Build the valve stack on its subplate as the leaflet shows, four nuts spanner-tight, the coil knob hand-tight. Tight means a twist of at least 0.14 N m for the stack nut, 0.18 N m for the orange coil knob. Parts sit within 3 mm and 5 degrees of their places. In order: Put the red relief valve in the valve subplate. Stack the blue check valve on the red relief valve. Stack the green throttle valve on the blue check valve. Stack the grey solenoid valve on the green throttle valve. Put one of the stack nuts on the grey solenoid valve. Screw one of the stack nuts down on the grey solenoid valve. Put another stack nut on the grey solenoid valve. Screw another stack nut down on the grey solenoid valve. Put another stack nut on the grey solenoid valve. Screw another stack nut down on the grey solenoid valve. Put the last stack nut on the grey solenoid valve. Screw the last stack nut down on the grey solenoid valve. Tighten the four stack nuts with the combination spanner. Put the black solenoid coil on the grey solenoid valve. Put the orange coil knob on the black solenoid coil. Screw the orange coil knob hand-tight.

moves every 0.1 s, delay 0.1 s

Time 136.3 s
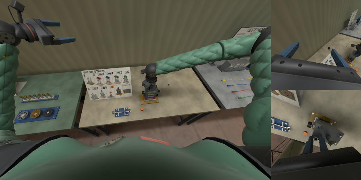C555 R528654356500600500576500565020e643548342 L414554379554530579571534439110e332624262 E501555

R501498498
R501498498500502500500
R501498498500506500500
R501498498500513500500e496502502
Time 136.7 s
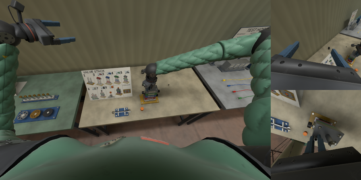C555 R529654356500600500576500564012e644548342 L414554379554530579571534439110e332624261 E501555

R501498498500531500500
R501498498500549500500
R501498498500557500500e502515498
R501498498500559500500
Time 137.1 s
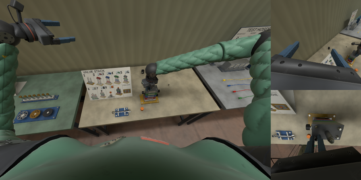C555 R529654355500600500596500527012e645551341 L414553379554530579571534439110e332624261 E501555

R501498498500558500500
R501498498500559500500e502518497
R501498498500557500500
R501498498500559500500e500515498
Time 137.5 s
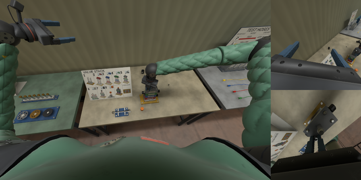C555 R529654355500600500584500445012e647557339 L414553379554530579571534439110e332624261 E501555

R501498498500559500500
R501498498500559500500
R501498498500557500500e501516497
R501498498500559500500
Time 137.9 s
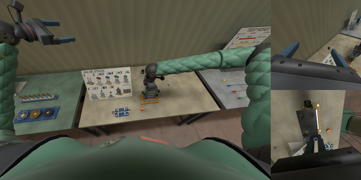C555 R529654355500600500514500401012e648564337 L414553379554530579571534439110e332624261 E501555

R501499498500558500500e501515497
R501499498500557501500
R501499499500559500500
R501499499500558500500e499516497
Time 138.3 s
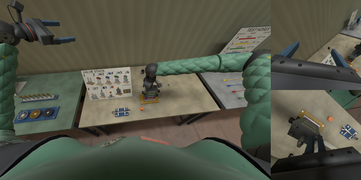C555 R529654355500600500434500425012e650570335 L414553379554530579571534439110e332624261 E501555

R501499499500557500500
R501499499500558500500
R501499499501558500500e499517496
R501499499501558500500
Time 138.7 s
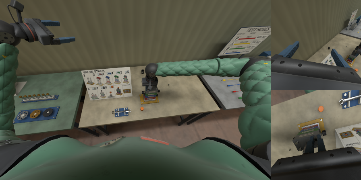C555 R529654356500600500401500511012e651579332 L414553379554530579571534439110e332624262 E501555

R501499499500559500500e499516496
R501499498500558500500
R501499498501558500500
R501499498501554500500e498517495
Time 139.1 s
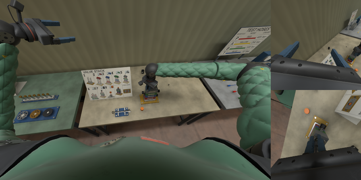C555 R528654356500600500435500576012e651584330 L414553379554530579571534439110e332624262 E501555

R501499498500535500500
R501499498500513500500
hold
hold
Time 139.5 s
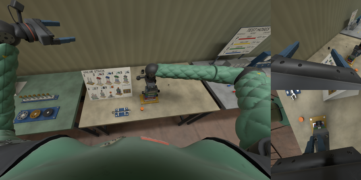C555 R528654356500600500482500598012e651589328 L414553379554530579571534439110e332624262 E501555

R501499498500499500510
R501499498500499500508
hold
hold
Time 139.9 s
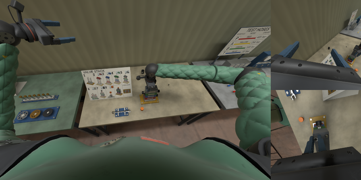C555 R528654355500600500482500598022e651589328 L414553379554530579571534439110e332624262 E501555

R501498499500499500500
R501498500500494500500
R501499500500486500500
R501499499500469500500e498490506
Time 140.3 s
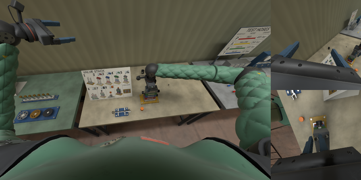C555 R528654356500600500479500598020e651588328 L414553380554530579571534439110e332624262 E501555

R501499498500454500500
R501498499500446501500e497483508
R501499499500445500500
R501498499500445500500
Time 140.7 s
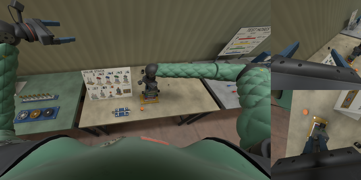C555 R529654356500600500421500561020e651581331 L414553379554530579571534439110e332624262 E501555

R501499498499444500500e496485508
R501499499500445500500
R501499499500444500500
R501498499500444500500e496485507
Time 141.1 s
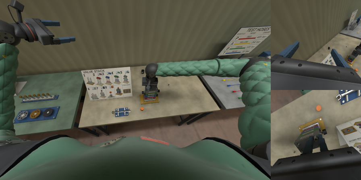C555 R529654356500600501401500485020e650575333 L414553379554530579571534439110e332624262 E501555

R501498499500444500500
R501498499500445500500e494484508
R501499499500445500500
R501499499500444500500
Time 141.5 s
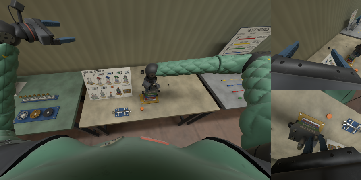C555 R528654356500600500435500424020e650570335 L414553379554530579571534439110e332624262 E501555

R501499499500444500500e494486507
R501499499500445500500
R501498499500444500500
R501498498500445500500e493485507
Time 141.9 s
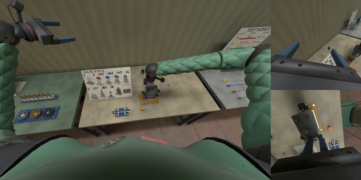C555 R528654356500600500513500401020e648563337 L414553379554530579571534439110e332624262 E501555

R501498498500444500500
R501499499500443500500
R501499499500447500500e494487506
R501499499500467500500
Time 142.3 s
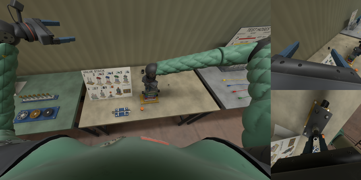C555 R529654356500600500581500441020e647557339 L414553379554530579571534439110e332624262 E501555

hold
R501499499500498500500
hold
hold
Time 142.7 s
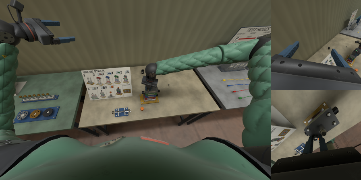C555 R529654356500600500595500467020e646555340 L414553379554530579571534439110e332624262 E501555

R501499498500501500497
hold
R501499499
R501499499500500500497
hold
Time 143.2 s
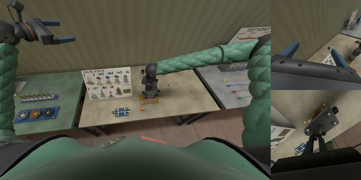C555 R529654356500600500594500467014e646555340 L414553379554530579571534439110e332624262 E501555

R501499499500500500497
hold
R501499499501500500497
hold
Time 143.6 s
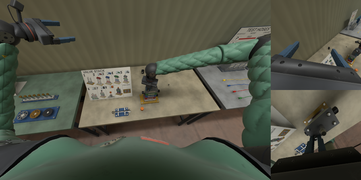C555 R528654356500600500594500467013e646555340 L414553379554530579571534439110e332624262 E501555

hold
hold
hold
R501499499500523500500
R501499499500546500500e502513498
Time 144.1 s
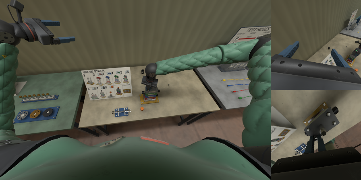C555 R528654356500600500593500463013e646555340 L414553379554530579571534439110e332624262 E501555

R501499499500555500500
R501499499500556500500
R501499499500557500500e502516497
R501499499500557500500
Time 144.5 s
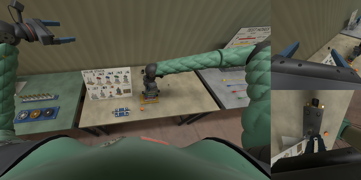C555 R528654356500600500529500404013e648562338 L414553379554530579571534439110e332624262 E501555

R501499499500557500500e502515497
R501499499500556500500
R502499498500557500500e501516496
R501499498501556500500
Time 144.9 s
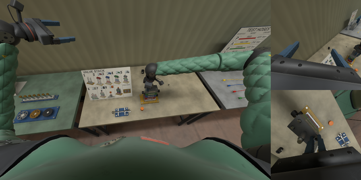C555 R528654356500600500457500410013e649567336 L414553379554530579571534439110e332624262 E501555

R501499498501556500500e502515496
R501499498500557501500
R501499498500556501500e500516496
R501499498500556500500
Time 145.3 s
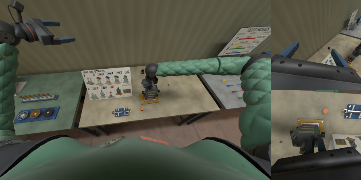C555 R528654356500600500404500471013e650574333 L414553379554530579571534439110e332624261 E501555

R501499498500556500500e500516496
R501499498500556500500
R501500498500557500500e500518495
R501500498500557501500
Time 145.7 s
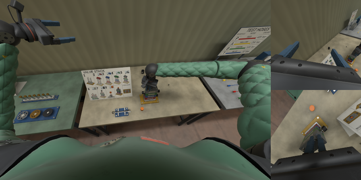C555 R529654356501600500414500551013e651580331 L414553379554530579571534439110e332624261 E501555

R501500498500551501500e499516495
R501500498500532500500
R501500499500512500507
hold
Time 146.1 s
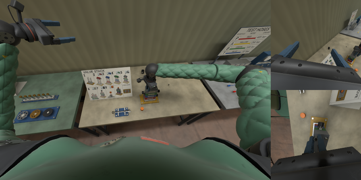C555 R528654356500600500456500590014e651586329 L414553379554530579571534439110e332624262 E501555

hold
hold
hold
R502500499500500500510
R502500499500500500506
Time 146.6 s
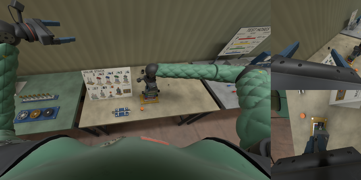C555 R528654356500600500457500590023e651586329 L414553380554530579571534439110e332624262 E501555

hold
R500498498
hold
hold
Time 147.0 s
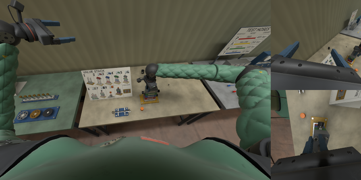C555 R528654356500600500457500590020e651586329 L414553379554530579571534439110e332624262 E501555

hold
hold
R501488499 L497511509498497500500
R502475499500499500500 L493525522495493499500
R503462499500495500500e500480506 L490536532492490498500
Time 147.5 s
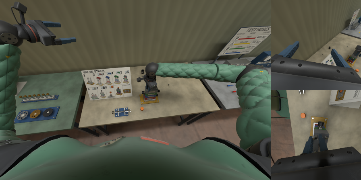C555 R528649356500600500456500590020e652584329 L412559384550532580574531441110e333625262 E501555

R506458499500488500500e505475504 L488542537491489497500
R514468498500472500500e509476498 L487545539491488497500
R521482496500456500500e515480491 L488545538491488497500
R524488495500449500500e517481488 L488543537491488497500
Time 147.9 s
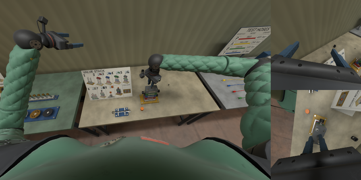C555 R532637355500600500432500573020e655576329 L407575399540540583583522449110e337629265 E501555

R525488495500447500500e516482487 L488544538491488497500
R525488495500446500500e517483485 L487545538491489496500
R523489496500447500500e516486485 L487545537491489496500
R523489496500448500500e514487485 L488542536491489496500
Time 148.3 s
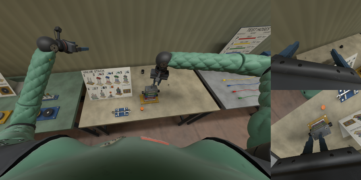C555 R542633354500600501400500504020e663568322 L401595416529549582592511461110e343635271 E501555

R523490496500449499500e515486485 L489539534492490496500
R525489495500449499500e515487483 L491532528494492496500
R526490495499449499500e517489481 L494523519496494497500
R529492494499450499500e516490479 L497512511498496498500
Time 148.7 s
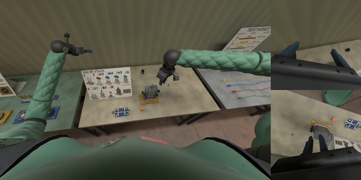C555 R552628352500600500424500435020e670562314 L396611429522556580596501473110e351640278 E501555

R533494494499451499500e518491475 L499504504
R537496494499452498500e519492472
R540497494500451497500e520490469
R542498494500451497500
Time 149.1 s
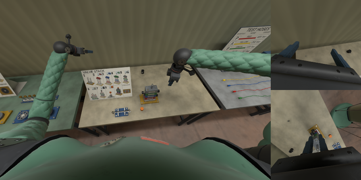C555 R566627350502600500486500401020e678558302 L396614431521557580597500475110e353641280 E501555

R542500494500451497500
R542499494501451497500
R541499494502453497500
R540499495502454497500
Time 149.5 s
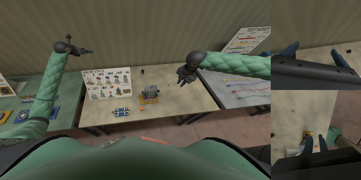C555 R583627348505600504554500416020e687555285 L396614432521557580597500475110e353641280 E501555

R540499495502453498500
R539498494503453498500
R537498495504455499500
R536499495505456499500
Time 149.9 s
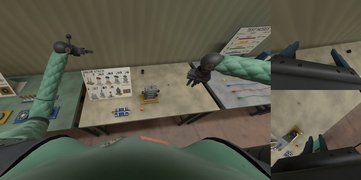C555 R600627346503599511595500468020e694553264 L396614432521557580597500475110e353641281 E501555

R532499497509460499500
R525498499515467501500
R517497501521474503500
R510496502524482506500e500498447
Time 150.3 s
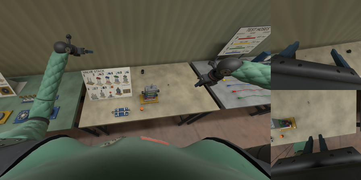C555 R612627346494596526598501521020e697551241 L396614432521557580597500475110e353641281 E501555

R504495503525488508500e498501453 Le503503506
R502495504526491509500e496500456
R500494504526492510500e496498462 Le503499504
R499494502524492511500e496498470
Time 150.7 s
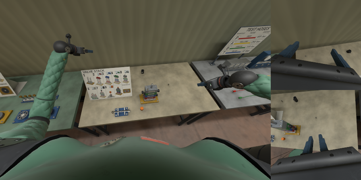C555 R615625348477579556592500539020e697550218 L395613432521557580597500475110e353641282 E501555

R499494502520494510500e496500478 Le503501504
R500496500514496508500
R499497500509497505500
hold
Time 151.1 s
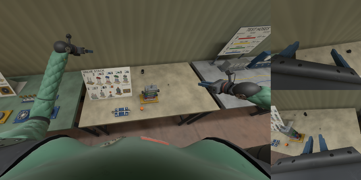C555 R616623349463559572589500546020e695549206 L395613433521557580597500475110e353642282 E501555

R498498499
hold
hold
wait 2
R497499499 L498498498
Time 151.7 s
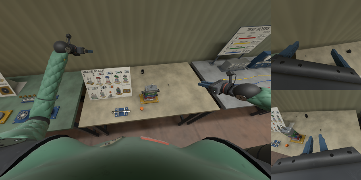C555 R615623349462557572588500547020e695549205 L395613432521557580597500475110e353642282 E501555

L497498497
R497498499
hold
hold
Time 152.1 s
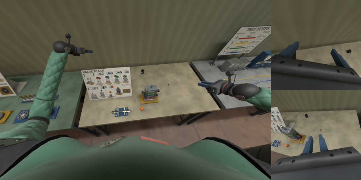C555 R615623349462557572588500547020e695549206 L395613432520557580597500475110e353641282 E501555

hold
Le491488501
L499498499e478476499
L498498499e471469498
Le472469499
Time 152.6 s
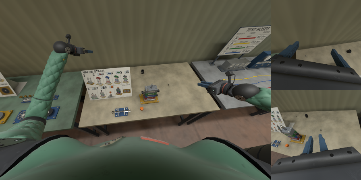C555 R615624349462557572588500547020e695549206 L395613432520557580597500475110e348637281 E501555

Le474468500
Le476468501
Le478468501
Le481469502
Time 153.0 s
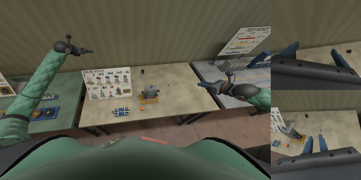C555 R615624349462557572588500547020e695549206 L395613432520557580597500475110e336623279 E501555

Le483469503
Le484470503
Le486471504
Le488472505
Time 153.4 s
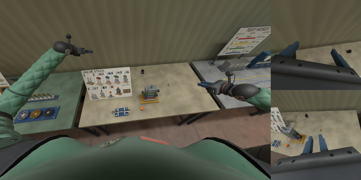C555 R615624349462557572588500547020e695549206 L395613432520557580597500475110e326607279 E501555

Le489473504
Le491474505
Le493476506
Le493476506
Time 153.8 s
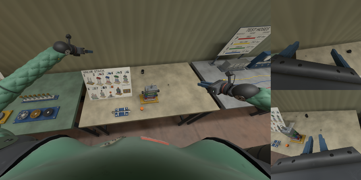C555 R615624349462557572588500547020e695549206 L395613432520557580597500475110e322598279 E501555

Le495480506
Le495480505
Le496480506
Le497482506
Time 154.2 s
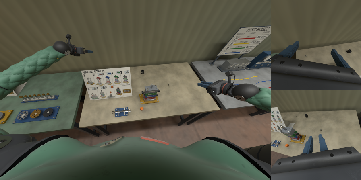C555 R615624349462557572588500547020e695549206 L395613432520557580597500475110e318585280 E501555

Le498483507
Le498484506
Le499484507
Le500485508
